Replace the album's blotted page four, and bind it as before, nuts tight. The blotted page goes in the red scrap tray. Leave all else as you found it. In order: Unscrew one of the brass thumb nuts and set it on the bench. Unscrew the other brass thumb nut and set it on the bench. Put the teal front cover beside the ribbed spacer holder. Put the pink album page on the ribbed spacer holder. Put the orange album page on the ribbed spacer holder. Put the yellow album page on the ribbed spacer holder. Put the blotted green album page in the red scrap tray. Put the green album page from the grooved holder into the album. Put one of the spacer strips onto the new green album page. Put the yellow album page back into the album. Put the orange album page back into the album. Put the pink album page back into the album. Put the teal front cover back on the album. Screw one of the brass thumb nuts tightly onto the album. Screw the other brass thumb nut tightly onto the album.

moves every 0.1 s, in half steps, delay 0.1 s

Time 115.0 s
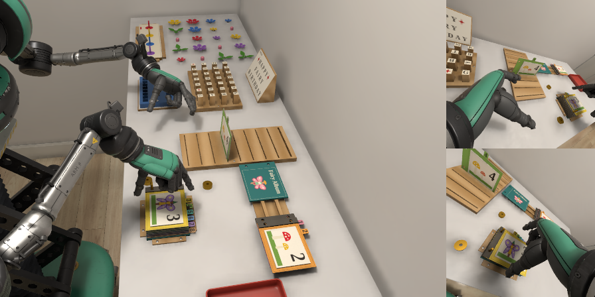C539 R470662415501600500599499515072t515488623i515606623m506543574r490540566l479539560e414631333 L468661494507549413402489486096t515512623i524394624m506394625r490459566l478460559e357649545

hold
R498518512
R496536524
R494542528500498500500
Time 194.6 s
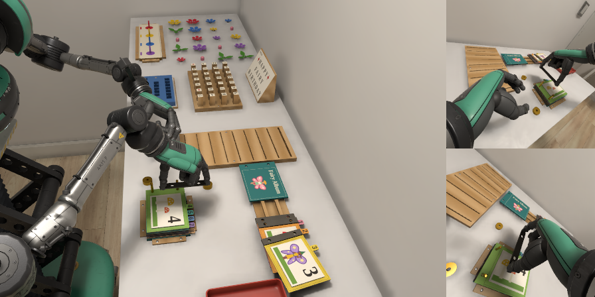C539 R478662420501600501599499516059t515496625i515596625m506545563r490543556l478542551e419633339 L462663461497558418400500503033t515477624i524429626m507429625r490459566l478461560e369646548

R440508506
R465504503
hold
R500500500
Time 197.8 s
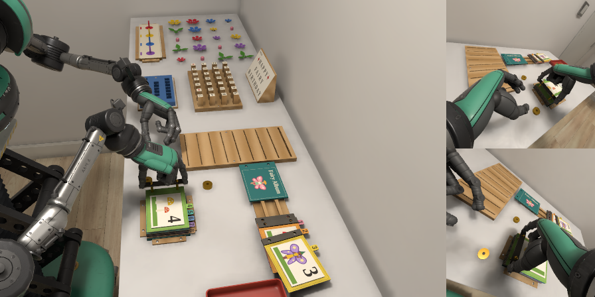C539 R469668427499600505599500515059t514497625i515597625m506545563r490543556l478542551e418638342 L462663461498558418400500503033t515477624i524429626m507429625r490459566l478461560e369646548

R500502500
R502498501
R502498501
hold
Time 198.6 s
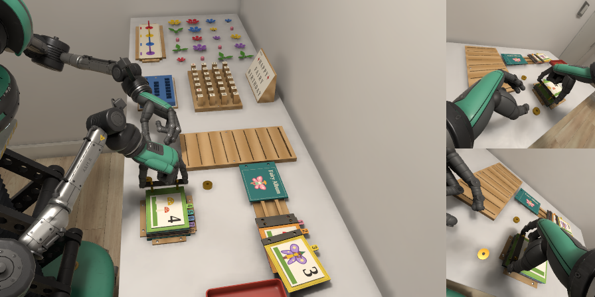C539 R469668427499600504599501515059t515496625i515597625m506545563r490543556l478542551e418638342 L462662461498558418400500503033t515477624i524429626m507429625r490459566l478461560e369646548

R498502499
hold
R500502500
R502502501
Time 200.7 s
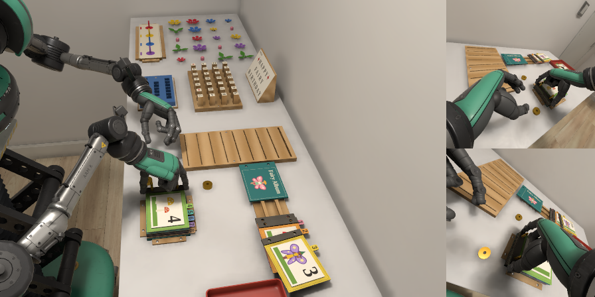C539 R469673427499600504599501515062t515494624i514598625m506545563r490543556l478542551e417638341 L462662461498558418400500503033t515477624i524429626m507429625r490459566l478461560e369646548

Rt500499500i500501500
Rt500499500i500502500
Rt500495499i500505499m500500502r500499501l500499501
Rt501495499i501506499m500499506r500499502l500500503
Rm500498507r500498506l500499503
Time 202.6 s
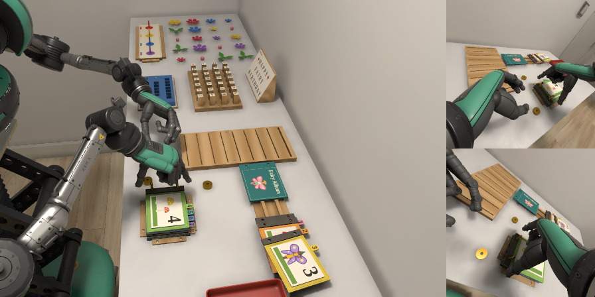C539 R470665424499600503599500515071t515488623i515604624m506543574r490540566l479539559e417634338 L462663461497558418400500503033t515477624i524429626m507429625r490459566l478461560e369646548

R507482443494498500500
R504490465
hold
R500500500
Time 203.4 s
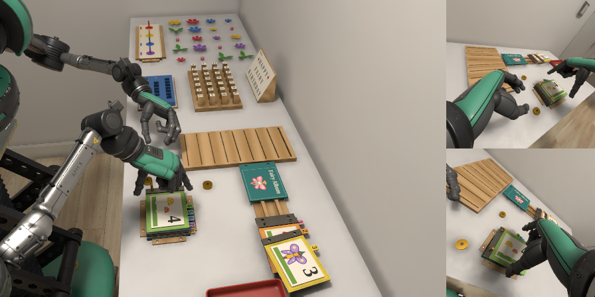C539 R472662414499600500599501516071t515488623i515604624m506543574r490540566l479539559e415630333 L462663461498558418400500503033t515477624i524429626m507429625r490459566l478461560e369646548

R584496466501494498500e511482500
R596496462501494498500e513486505
R599498459501494498500e519492511
R599498459499492497500e522494516
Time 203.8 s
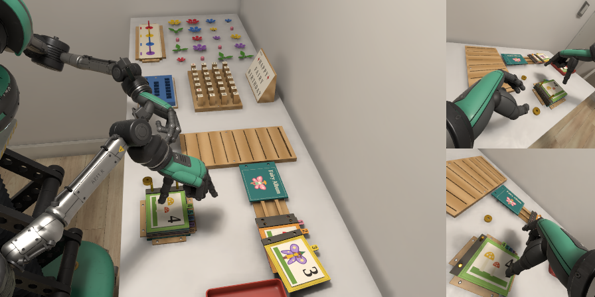C539 R490661407499600500598501520071t515488623i515604624m506543574r490540566l479539559e418627334 L462662461498558418400500503033t515477624i524429626m507429625r490459566l478461560e368646548

R599502461499492497500e526496522
R599504461501494498500
R594510461501494498500 L500500500
R589512464501494498500
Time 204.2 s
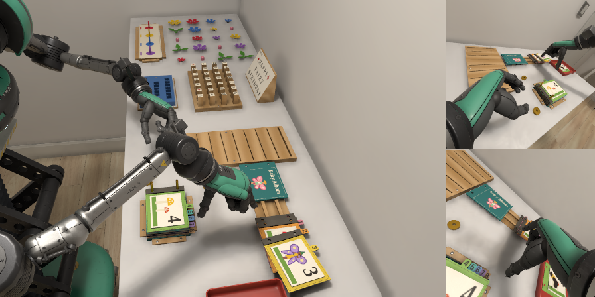C539 R512662398500600500597500525071t515488623i515604624m506543574r490540566l479539559e424626340 L462663461498558418400500503033t515477624i524429626m507429625r490459566l478461560e369646548

R586514467499494497500
R582512467499494497500
R574510471499494497500
R564510476
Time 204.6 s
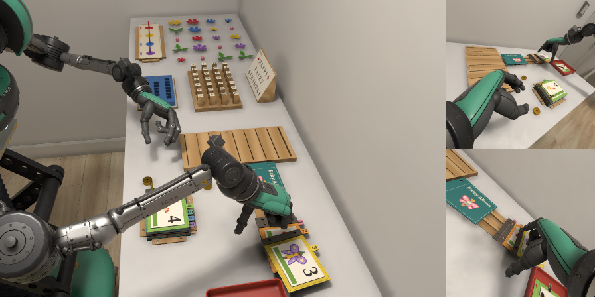C539 R530665390500600500595500530071t515488623i515604624m506543574r490540566l479539559e432625349 L462663461498558418400500503033t515477624i524429626m507429625r490459566l478461560e369646548

R539506486501498498500
hold
hold
hold
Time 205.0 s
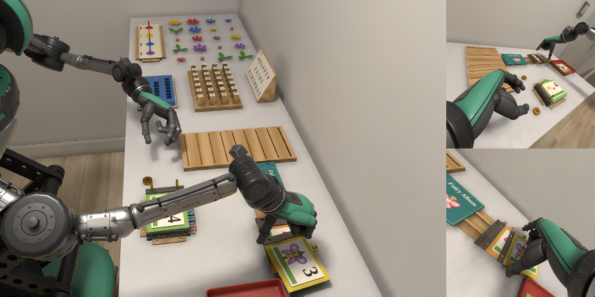C539 R537666388500600500595500531071t515488623i515604624m506543574r490540566l479539559e434623353 L463663461497558418400500503033t515477624i524429626m507429625r490459566l478461560e369646548

R500524500499498497500
R501546498
R498546499
R498528499
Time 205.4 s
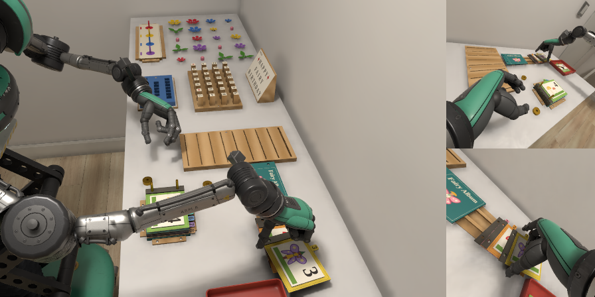C539 R537671388502600500595499532071t515488623i515604624m506543574r490540566l479539559e434625354 L462663461498558418400500503033t515477624i524429626m507429625r490459566l478461560e369646548

R500512500
hold
hold
Rt500502501i500497501
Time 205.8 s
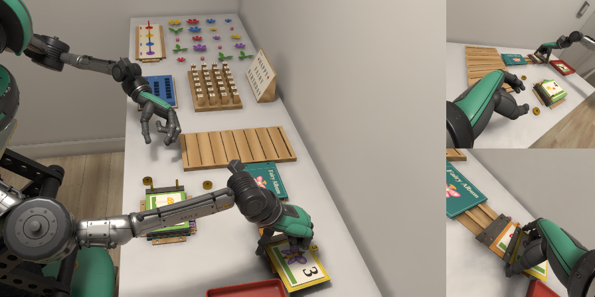C539 R537675388502600500595498532071t515488623i515604624m506543574r490540566l479539559e433627354 L462662461498558418400500503033t515477624i524429626m507429625r490459566l478461560e369646548

Rt500508501i500492501
Rt500512501i500490501
Rt500509503i500492502m500500499r500500499l500500499
Rt500523505i500478503m500500497r500500497l500500498
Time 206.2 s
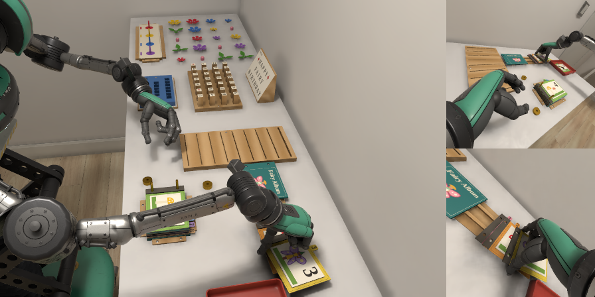C539 R537674388502600500595498532063t515493623i515599626m506543574r490540566l479539559e433627354 L462662461498558418400500503033t515477624i524429626m507429625r490459566l478461560e369646548

Rt501537504i502461501l500500497
Rt501540502i502457500m500500497r500500497
Rt501540501i502458499m500500497r500500497l501501498
Rm500500497r500500497l501501498
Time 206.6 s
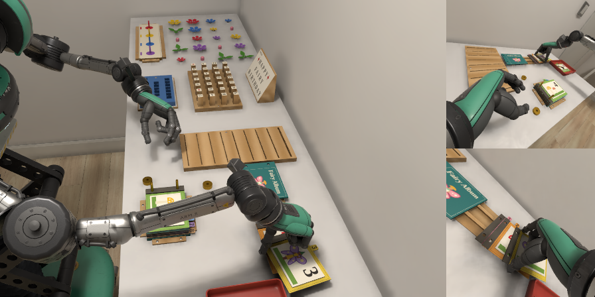C539 R537674388502600500595498532060t515496625i515597626m506543570r490540563l479539557e433626354 L462662461498558418400500503033t515477624i524429626m507429625r490459566l478461560e369646548

R498500499m500500497r500500497l501501498
R498496499t501541501m500500497r500500497l500500498
R498492499
R500490500m500500497r500501497l500500498
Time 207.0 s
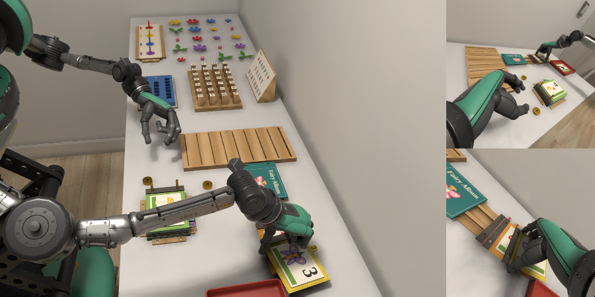C539 R537674388502600500595499532060t515495625i515596627m506543567r490540559l479540554e433626354 L462663461497558418400500503033t515477624i524429626m507429625r490459566l478461560e369646548

R500492500
R500496500
Rm500501498r499501499l500501499
hold
R500498500
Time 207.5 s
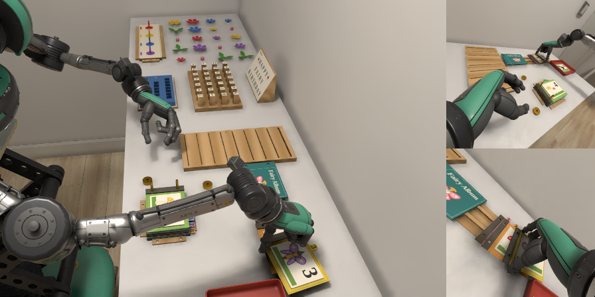C539 R537672388502600500595499532060t515495625i515596627m506544563r490542557l478541552e433626354 L462662461497558418400500503033t515477624i524429626m507429625r490459566l478461560e369646548

R500490500m500501500r500501499l500501499
R500482500
R500478500
R500480500
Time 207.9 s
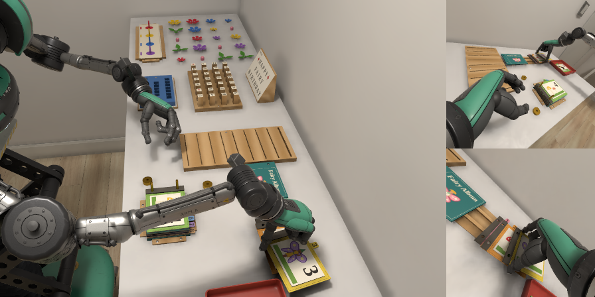C539 R537670388502600500595498532061t515495625i515595627m506545563r490542556l478542551e434625353 L462662461497558418400500503033t515477624i524429626m507429625r490459566l478461560e369646548

R500486500
hold
hold
hold
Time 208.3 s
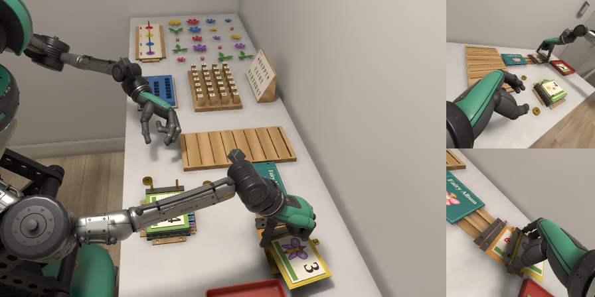C539 R537668388502600500595498532061t515495625i515595627m506545563r490542556l478542551e434625353 L462663461497558418400500503033t515477624i524429626m507429625r490459566l478461560e369646548

R492474504
R480454508e493486476
R457462519498504499500e480494461
R432486529498506499500
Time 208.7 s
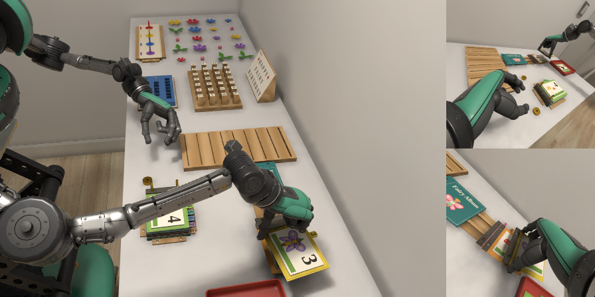C539 R534662389502600499595498532061t515495625i515595627m506545563r490542556l478542551e433623351 L463662461497558418400500503033t515477624i524429626m507429625r490459566l478461560e369646548

R422498534498506499500
R422500536498506499500
R422502536496506501500
R420500535496506501500
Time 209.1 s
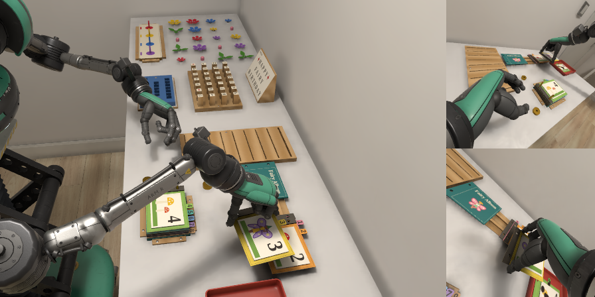C539 R516662397503600497596498527061t515495625i515595627m506545563r490542556l478542551e425626340 L462662461497558418400500503033t515477624i524429626m507429625r490459566l478461560e369646548

R420500535497506501500
R422500536497506501500
R422500534497508501500
R422500534498508499500e489502490
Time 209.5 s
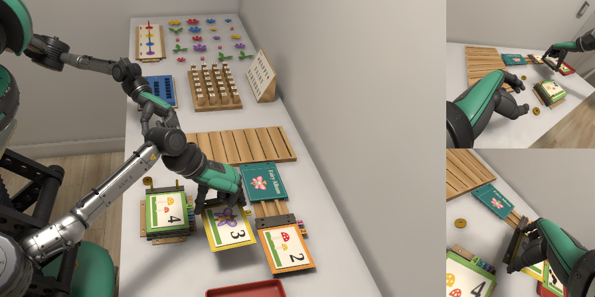C539 R499662405503600495598498522061t515495625i515595627m506545563r490542556l478542551e420628336 L462662461497558418400500503033t515477624i524429626m507429625r490459566l478461560e369646548

R422504534496506499500
R423506537496506501500
R429506534497506501500
R432506531497506501500
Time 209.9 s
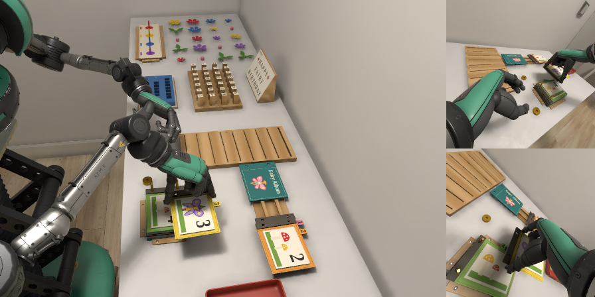C539 R482663412504600492598497517061t515495625i515595627m506545563r490542556l478542551e418630336 L462662461497558418400500503033t515477624i524429626m507429625r490459566l478461560e369646548

R438506527497504501500
R446506526497504501500
R469502515
R490500505
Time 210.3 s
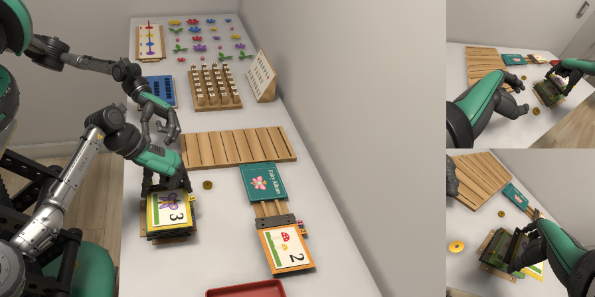C539 R471664417504599491599497514061t515495625i515595627m506545563r490542556l478542551e418633338 L462662461497558418400500503033t515477624i524429626m507429625r490459566l478461560e369646548

hold
R500500500
R499498502
R497498516
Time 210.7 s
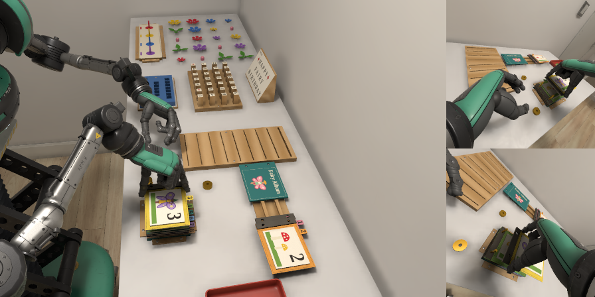C539 R471664417503600491599498514061t515495625i515595627m506545563r490542556l478542551e418633338 L462662461497558418400500503033t515477624i524429626m507429625r490459566l478461560e369646548

R494500528499498497500
R494502530
R496504524
R497508514
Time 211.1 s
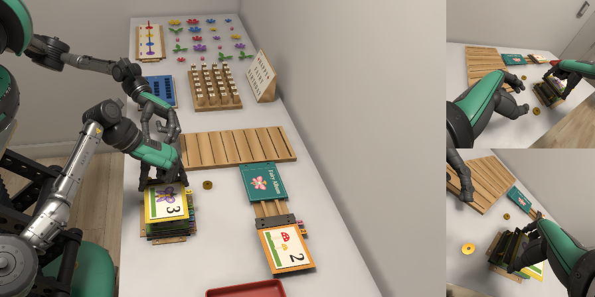C539 R470664422505599490599497515061t515495625i515595627m506545563r490542556l478542551e421635343 L462663461497558418400500503033t515477624i524429626m507429625r490459566l478461560e369646548

R499512504
R500512500
R500510500
hold
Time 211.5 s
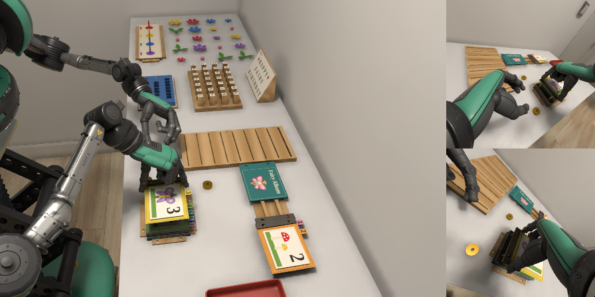C539 R470667423505599490599497515061t515495625i515595627m506545563r490542556l478542551e420636343 L462662461497558418400500503033t515477624i524429626m507429625r490459566l478461560e369646548

hold
hold
R500502500
R500504500
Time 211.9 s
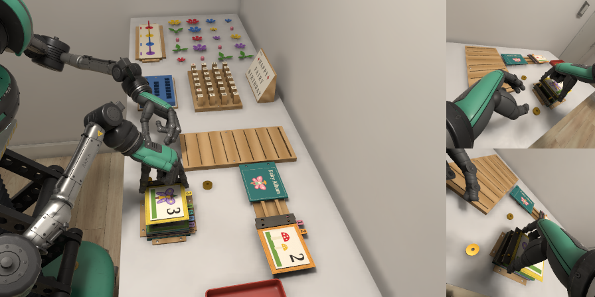C539 R470667423505599490599497515061t515495625i515595627m506545563r490542556l478542551e420637343 L462662461497558418400500503033t515477624i524429626m507429625r490459566l478461560e369646548

R500504500
R500504500e501494498
R498504499
hold
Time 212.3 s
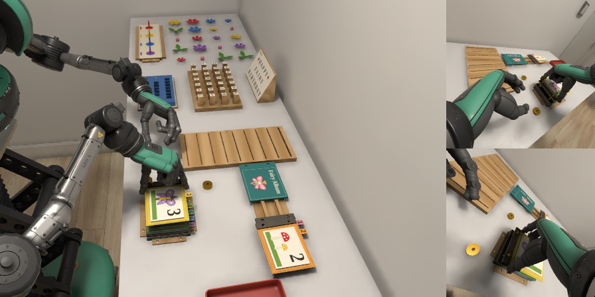C539 R470668423505599490599497515061t515495625i515595627m506545563r490542556l478542551e420636343 L462662461498558418400500503033t515477624i524429626m507429625r490459566l478461560e369645548

hold
R501500498
R501502498
R500502500
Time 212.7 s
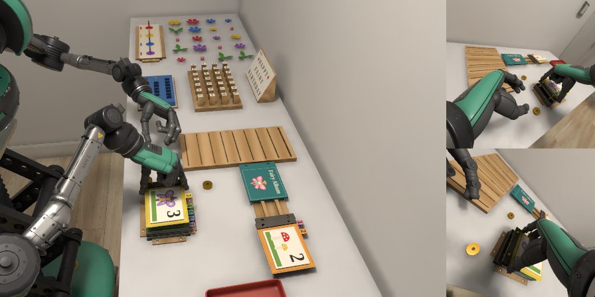C539 R470669423505599490599497515061t515495625i515595627m506545563r490542556l478542551e420636342 L462663461497558418400500503033t515477624i524429626m507429625r490459566l478461560e369646548

R500502500
hold
hold
R500500500
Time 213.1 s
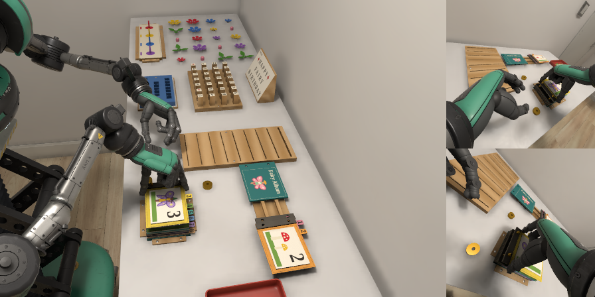C539 R470669423505599490599497515061t515495625i515595627m506545563r490542556l478542551e420636342 L462662461497558418400500503033t515477624i524429626m507429625r490459566l478461560e369646548

hold
hold
R500506500
R498514499
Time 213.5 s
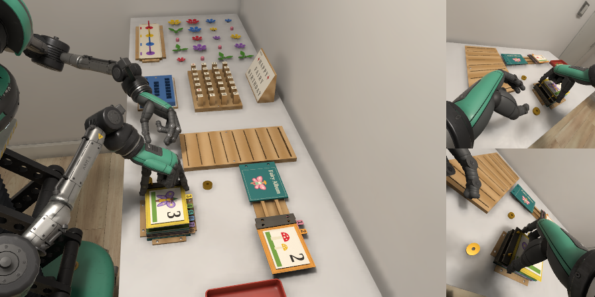C539 R470670423505599490599497515061t515495625i515595627m506545563r490542556l478542551e420636343 L462662461497558418400500503033t515477624i524429626m507429625r490459566l478461560e369646548

R498518499
R500516500t501531502i502469501
Rt500510502i500490502
Rt500499500i500501500
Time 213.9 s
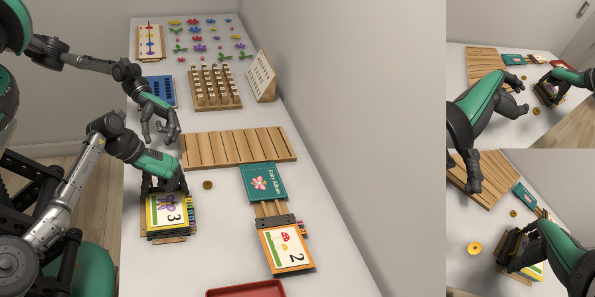C539 R470673423504599490599497515062t515494625i515597626m506545563r490542556l478542551e419637342 L462662461498558418400500503033t515477624i524429626m507429625r490459566l478461560e369646548

Rt500499500i500501500
Rt500499500i500501500
Rt500499500i500501500
Ri500501500
Ri500501500
R500500500
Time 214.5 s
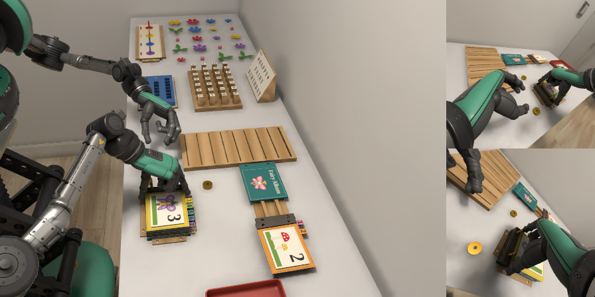C539 R470673423505599490599497515066t515491624i515599626m506545563r490542556l478542551e419637342 L462662461497558418400500503033t515477624i524429626m507429625r490459566l478461560e369646548

hold
Rt500499500i500502500m500499502r500499502l500499501
hold
Ri500503499m500499503l500499502
Rt500499500i500504499m500499505r500500502l501498503
Rt500498499i500504499m500500506r500499506l501497503
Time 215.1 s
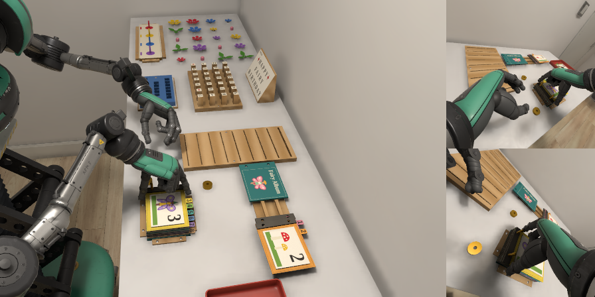C539 R470673423505599490599497515067t515490624i515601625m506544566r490541558l478541552e419637342 L462662461497558418400500503033t515477624i524429626m507429625r490459566l478461560e369646548

Rm500500506l501498503
Ri500502500m500500505r500500504l501499503
Rr500500502
Rr500500502
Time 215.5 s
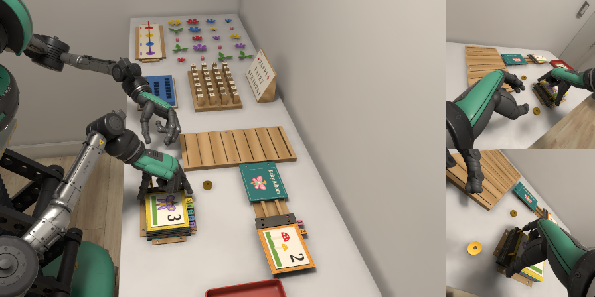C539 R470673423505599490599497515071t515488623i515605624m506544572r490540563l479538556e419637342 L462662461497558418400500503033t515477624i524429626m507429625r490459566l478461560e369646548

Rr500500502l500500502
Rr500500502
hold
Rl500501501
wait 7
R498482499
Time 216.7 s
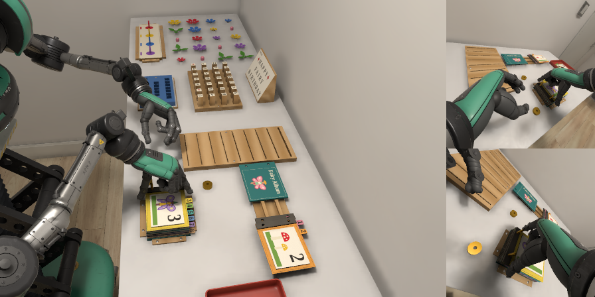C539 R470673423505599490599497515071t515488623i515604624m506543574r490540566l479539559e419637342 L462662461497558418400500503033t515477624i524429626m507429625r490459566l478461560e369646548

R499464497
R502458488504500501500
R503462473509500505500
R503470461513498507500
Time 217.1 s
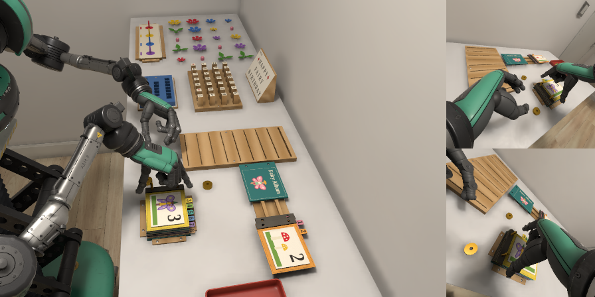C539 R470665420503600493599498515071t515488623i515604624m506543574r490540566l479539559e418634340 L462663461497558418400500503033t515477624i524429626m507429625r490459566l478461560e369646548

R503476456513498507500
R501486473509500503500
R501496490
hold
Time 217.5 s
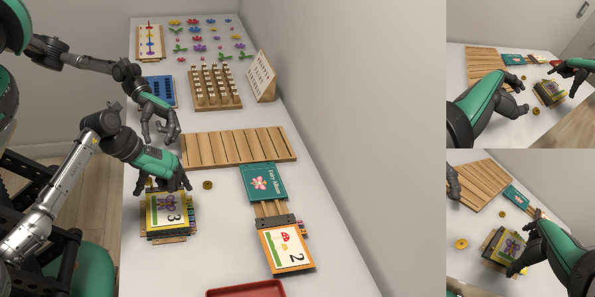C539 R471662415501600500599499516071t515488623i515604624m506543574r490540566l479539559e414631333 L462662461498558418400500503033t515477624i524429626m507429625r490459566l478461560e369646548

hold
R530498494
R560496485
R583496481e522490510
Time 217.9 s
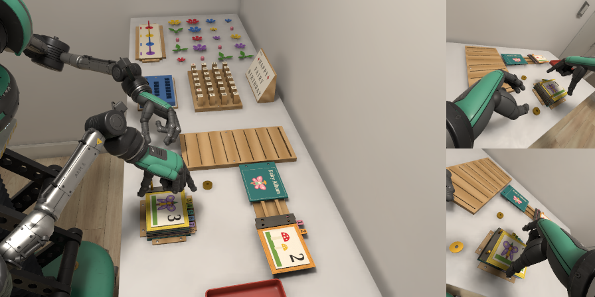C539 R475662414500600500599500516071t515488623i515604624m506543574r490540566l479539559e415631333 L462662461498558418400500503033t515477624i524429626m507429625r490459566l478461560e369646548

R593498478e524490515
R597498477e527494520
R597498477e527496526
R598504475e528498529
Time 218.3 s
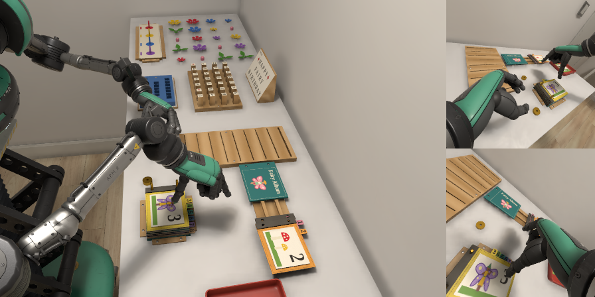C539 R498662408500600500599500516071t515488623i515604624m506543574r490540566l479539559e421629338 L462663461498558419400500503033t515477624i524429626m507429625r490459566l478461560e369646548

R597508477e531496532
R593514478
R588514480
R583514481
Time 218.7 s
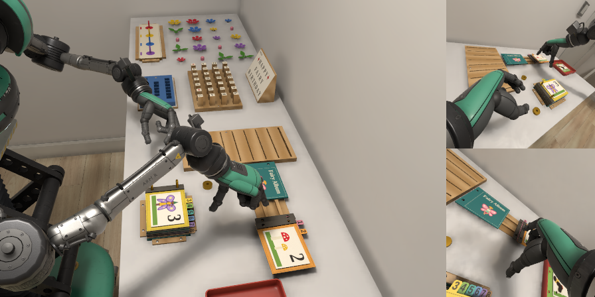C539 R515664404499600500599501516071t515488623i515604624m506543574r490540566l479539559e427628344 L462663461498558418400500503033t515477624i524429626m507429625r490459566l478461560e369646548

R579516481
R572514483499502496500
R562512486
R537508492
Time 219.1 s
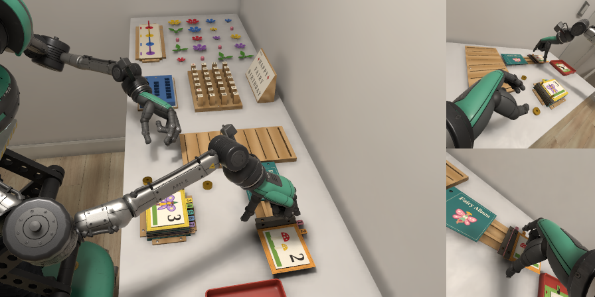C539 R533667400501600500599499515071t515488623i515604624m506543574r490540566l479539559e435626356 L462663461498558419400500503033t515477624i524429626m507429625r490459566l478461560e369646548

hold
hold
hold
R497524497500494500500
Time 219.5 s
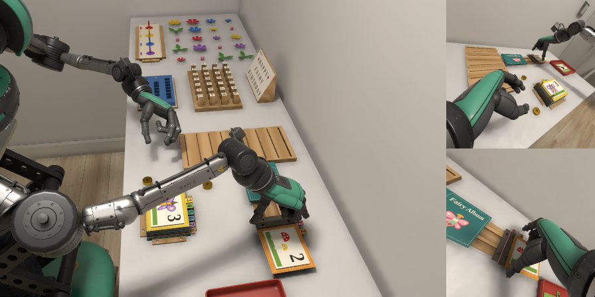C539 R535667400501600500599499515071t515488623i515604624m506543574r490540566l479539559e435626357 L462662461498558418400500503033t515477624i524429626m507429625r490459566l478461560e369646548

R493544495500490500500
R495544496
R498528499500498500500
R497514501
